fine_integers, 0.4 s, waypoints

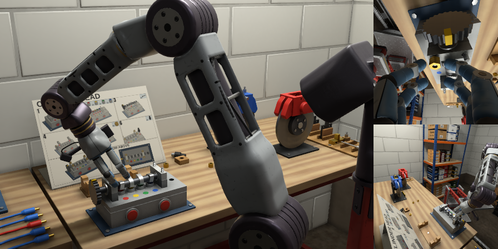R 621 -341 140, -46 -12 -88, 26 -96 -1, 28, tips 19 -22 146, 18 22 146, -18 22 147, -18 -22 146. Base. Camera 550 650 591, -11 -95 -30, -99 12 -1
62110,-34135,13984,29617,3980,-7561,2816,1851,-2242,14635,1842,2173,14648,-1842,2169,14670,-1842,-2169,14620,0,0,0

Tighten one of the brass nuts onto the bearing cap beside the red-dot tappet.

63111,-35080,14109,22710,16247,-5727,2902,1861,-2245,14634,1842,2248,14611,-1842,2135,14676,-1842,-2149,14609,27,18,-2
